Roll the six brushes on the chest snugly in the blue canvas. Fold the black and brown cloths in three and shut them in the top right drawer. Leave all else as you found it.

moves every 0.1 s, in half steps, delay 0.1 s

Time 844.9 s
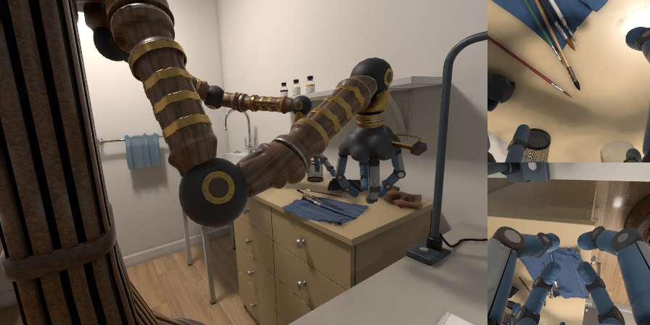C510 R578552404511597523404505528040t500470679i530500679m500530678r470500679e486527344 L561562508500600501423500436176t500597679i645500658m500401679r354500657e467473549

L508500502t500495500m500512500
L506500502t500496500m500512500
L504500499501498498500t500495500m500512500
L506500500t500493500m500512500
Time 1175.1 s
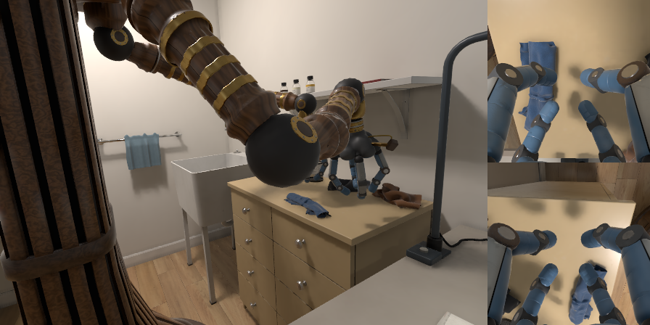C510 R584558430515598509404512527050t500465679i535500679m500534679r465500679e513512341 L560562491500600500526500597048t500534678i534500679m500467679r467500679e474464545

R475500515501502496500t500511500i489500500m500488500r512500500 L479498500502502492500t500489500i488500500m500512500r512500500e489496516
R472500519502502494500t500512500i488500500m500487500r512500500 L475498501505502491500t500489500i488500500m500512500r513500500
R466502523502502494500t500512500i488500500m500487500r513500500 L471498500505502491500t500489501i487500500m500512500r512500500
R462502524502504494500i489500500m500493499r506500499 L470500497505504491500t500493500i494500499m500506499r506500499
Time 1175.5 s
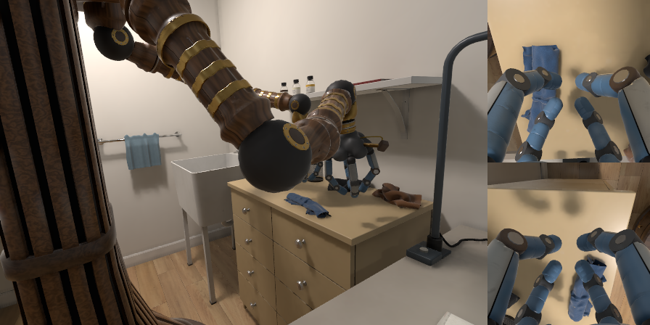C510 R579558433518598510405515528026t500477679i524500679m500522680r476500679e509515342 L556562491506600503527496596025t500523679i522500679m500478679r478500680e471464550

R457504527504504493500t500505500i494500500m500494499r506500499 L465500500505504489500t500495500i494500499m500506500r505500499
R454504530504502493500t500501500i498500499m500497499 L463502499506504485500t500497498i495500498m500504498r505500498
R453506532505504491500t500504498i495500497m500492497r507500497 L461502499506504485500t500495497i492500496m500508496r509500496
R453508532505504491500t500502500i498500500m500499500r502500500 L461504497508504486500t500499499i499500499m500502499r501500499
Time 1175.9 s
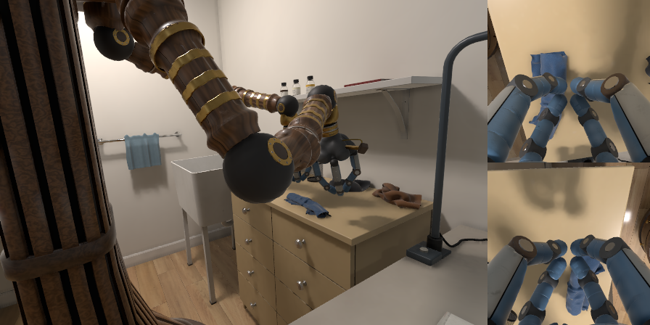C510 R570559439524596512407519531012t500484679i517500679m500515679r483500679e501520344 L549562491515599507529489595011t500516678i515500678m500485678r486500678e465465556

R457510527503504490500t500501499i498500499m500498499r502500499 L465506498509504484500t500498499i497500498m500504498r503500498e483502516
R459508526503504490500t500503498i494500497m500495497r505500497 L470506497507504483500t500495498i494500496m500507496r506500496e485502514
R464510523505504491500t500500501i500500501m500502501r500500501 L473506498506504485500t500494497i491500495m500509495r509500495
R467510520505504491500 L476506497508504486500t500497499i496500498m500505498r504500498
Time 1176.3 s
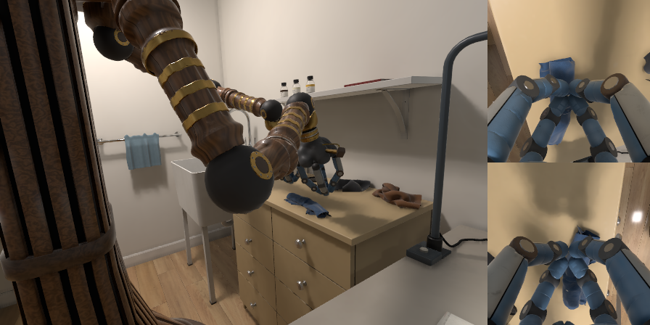C510 R560562446532594515410525535006t500487677i513500677m500512677r487500677e494524345 L542564490529595513530478593004t500512677i511500676m500488676r489500676e461465559

R473510515505504491500 L480506498508504486500t500501501i501500501m500500501r499500501
R476512512505504491500 L483506495507504483500
R481512507505504489500 L487508494507504483500t500502502i503500503m500497502r497500503
R486512504506502487500 L491510495507502483500t500499500i499500500m500502499r501500500
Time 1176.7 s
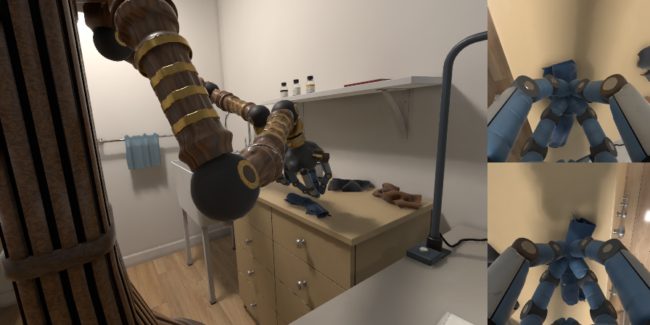C510 R556565449540590517413531539010t500486679i515500679m500515679r485500679e490526343 L540565490540590517530469590008t500514678i513500678m500487678r487500678e458468560

R487512502506502485500 L493512494507502483500t500501501i502500501m500498501r498500501
R487514502506502485500 L493512494507502483500
R487516502507502483500 L494514492507502483500
R489516501507504483500 L494518492507502483500
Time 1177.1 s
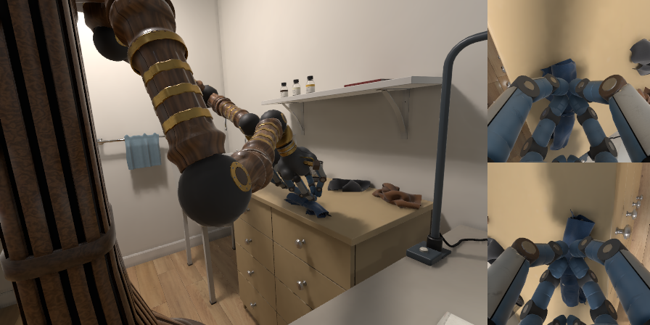C510 R554567449549585520417537542010t500486679i515500679m500515679r485500679e487524337 L539567489550584520527462588009t500515679i515500678m500486678r486500679e456473559

R489518501507504483500e500488477 L496520493507504483500
R491520502507502483500e518480474 L498520493507504483500
R494522500507502483500e521482477 L497522495507502483500
R494522500507502483500e515488484 L495524494506502485500
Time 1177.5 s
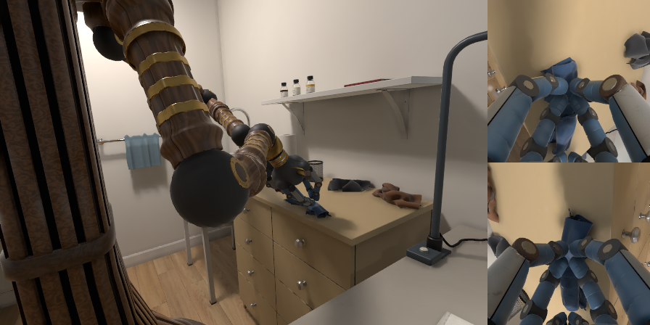C510 R553571450560577523424545546010t500486679i515500679m500515679r485500679e489521331 L539572487560576523524455586010t500515679i515500679m500485679r485500679e455478557

R494522500504502487500e513490491 L497522497504502487500
R496520501503500490500e514490496 L498520499503502488500
R499520502502500492500 L498522501502500492500
R500522500502500494500 L499522502502500494500
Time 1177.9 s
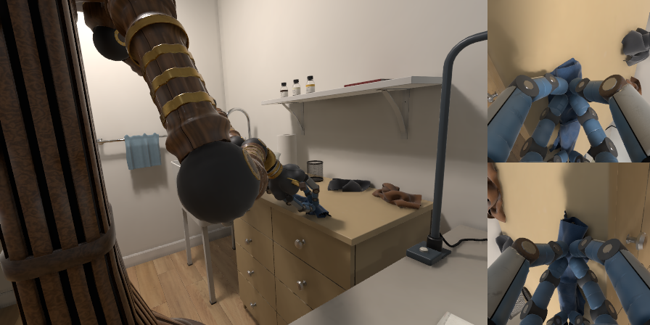C510 R553577450567570525429551548010t500486679i515500679m500515679r485500679e491519330 L539577487567570525521450584010t500515679i515500679m500485679r485500679e454483554

R499520502 L501518502
R500516500501500498500 L499514502501500498500
R499508502
hold
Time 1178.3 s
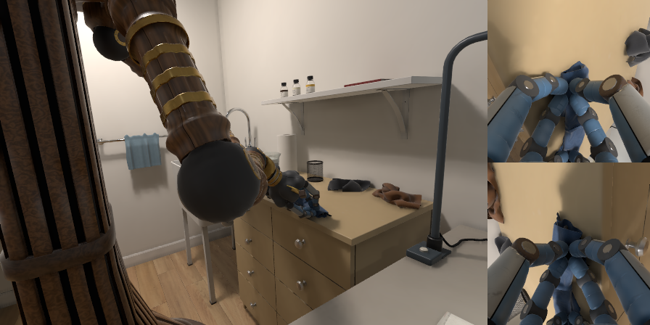C510 R553580450568568526430552549009t500486679i514499679m500514678r485500679e491519330 L540580487568568526520449583009t500515679i514501678m499486678r485500679e453485553

Ri501501500 Li501499501
hold
Ri502501500m501502501 Lm502498501
Li502499502
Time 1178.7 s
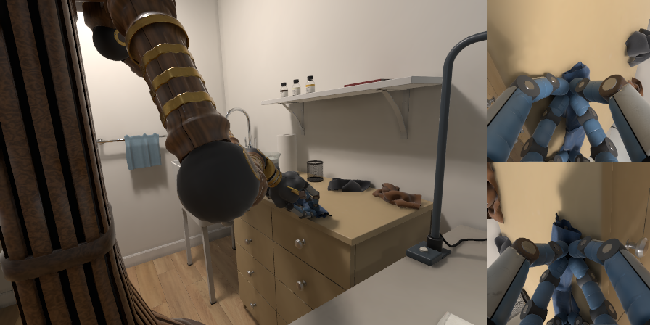C510 R553580450568568526430552549008t500486679i514499678m500513678r485500679e491520330 L540580487568568526520449583009t500515679i514501678m499486678r485500679e453485553

Li502498502
R498502499m501503501 L498502499
L500504500m502498502
Li503498501m502497502
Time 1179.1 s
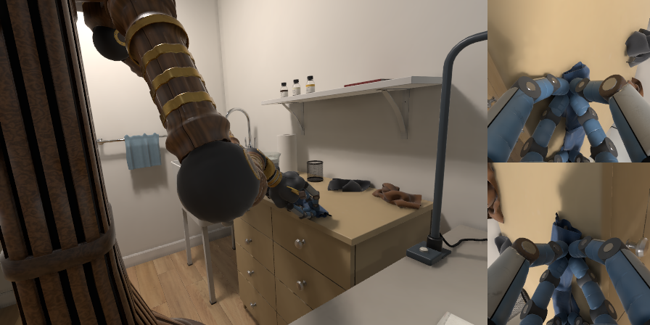C510 R553580451568568526430552549008t500486679i514499678m500513678r485500679e491519330 L540580487568568526520449583009t500515679i513501679m499487678r485500679e453485553

Ri502502502m501504502 Li504498502
Ri503502502
Rr500501500 Li505497502m503495502
Rm502504503
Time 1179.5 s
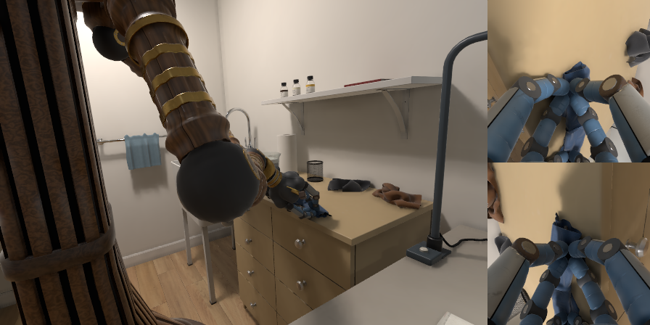C510 R553580450568568526430552549009t500486679i514499678m500514678r485500679e491519330 L540580487568568526520449583008t500515679i513501678m499487678r485500679e453485553

R502502501498500508500t500494500i510502502m502511503r494500500 L499502504498500508500t500506500i512497502m503488502r494500500
R506500500492500519500t500488500i517502501m502518502r487500500 L502500507494500519500t500511500i520497502m503480502r489500500
R509498498491500524500t500484500i525502501m502527501r482500500 L504498507491500524500t500516500i528497501m503472502r484500500e518466511
R509498498491500522500t500483500i532502501m502534501r481500500 L504500507491500522500t500517500i535497501m503466502r482500501
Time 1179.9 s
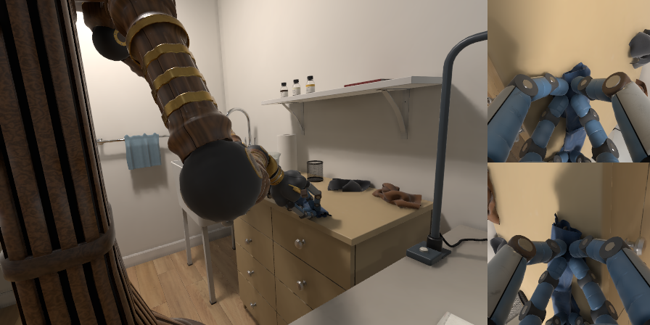C510 R555580450561576523425546547027t500475679i521500676m499521676r475500678e493519332 L541580488561576523525454585027t500526679i521499675m500479676r476500678e455481555

R507500498492500521500t500483500i537502501m502538501r482500501 L502502507492500521500t500517500i540499501m502461501r481500500
R505504497493500517500t500485500i538502501m503538501r485500501e507506519 L502504507493500517500t500514500i541499502m502459502r484500501
R505506497494500515500i533502501m504534501r490500500 L502508507495500515500t500509500i536498502m503464502r489500500
R505508497494500513500i528503503m504528503 L500510508495500515500i530497504m504470503
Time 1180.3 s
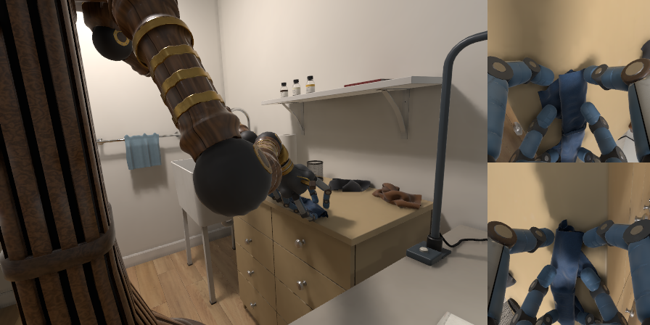C510 R556579450551583520420539545070t500457679i545499674m498546674r457500679e496520335 L542579489552583520530461587069t500543679i545501673m499455673r458500679e458475556

R507512498494500513500i521504504m505522504 L500512508496500513500i524497505m504476505
R507512498494500513500i516504505m506517506 L502514509496500513500i519497506m505481506
R507512498495500511500i515503506m506515506 L502514509497500512500i517497507m506484507
R507512498495500509500i513502507m506512507 L500514508497500510500i515498508m506486507
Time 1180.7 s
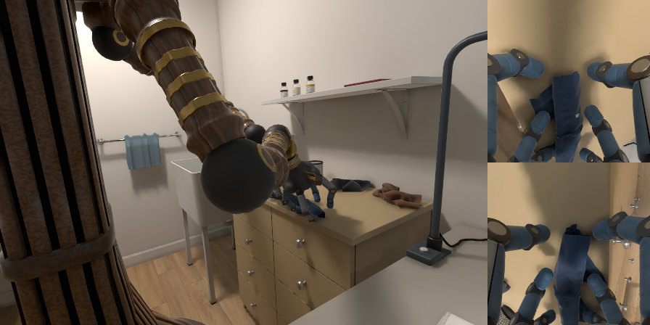C510 R557578450541590516416531544082t500454679i554501675m499555676r454500679e498520339 L542578490541590516534469589082t500546679i554499675m498444676r454500679e460471557

R507514496495500509500i511502507m506510507 L502516509497500510500i513499507m506489506
R507514496496500507500i510501506m506508506 L501518511498502508500i512499507m507491506
R510516495496498505500i508500505m507506504 L503518511498502506500i511500506m507493505
R510518495496498505500i508499504m507504503e504502509 L503518511500500506500i510501505m508495504
